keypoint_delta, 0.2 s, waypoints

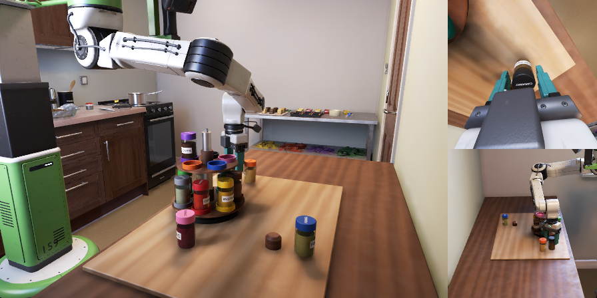R 34 316 1017, 0 100 0, -51 0 86, 56. Base. Camera 386, 0 24 97, 100 1 0

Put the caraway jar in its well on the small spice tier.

R500519500499499500500499500 B500500500
